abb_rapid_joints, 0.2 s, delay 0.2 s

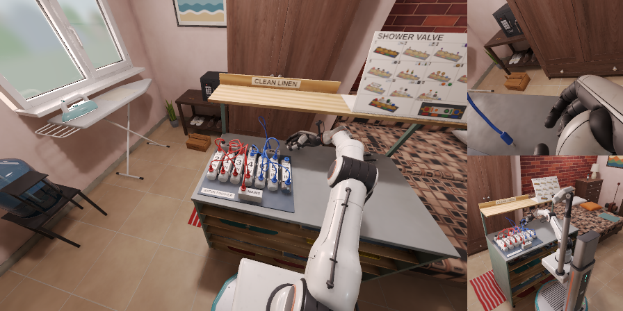R joints 15 62 49 34 78 -42, 835 32 906, -23 77 -59, 96 10 -25, 15, tips 24 40 155, 24 93 157, 9 61 105, -14 57 94, -30 56 85. Torso joints 470. Base. Head 14 43. Camera 23 175 1541, 71 17 -69, 23 -97 0
MoveAbsJ [15.3,61.9,49.1,34.3,77.6,-42.3], vmax, fine, tool0;
g_MoveTo 15.5;
Set_thumb [24.4,40.3,154.8];
Set_index [24.2,92.8,156.7];
Set_middle [9.1,61.4,105.0];
Set_ring [-13.9,56.9,93.9];
Set_little [-30.0,55.5,84.6];
Set_torso [469.7];
Set_base [0.0,0.0,0.0];
Set_head [13.5,43.4];

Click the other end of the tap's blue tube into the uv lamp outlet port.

MoveAbsJ [10.9,63.2,44.6,26.1,78.0,-36.0], vmax, fine, tool0;
g_MoveTo 12.4;
Set_thumb [24.4,42.9,153.3];
Set_index [24.7,89.1,155.2];
Set_middle [9.1,61.5,104.2];
Set_ring [-13.9,57.4,92.5];
Set_little [-30.4,55.9,84.0];
Set_base [-0.2,0.1,0.0];
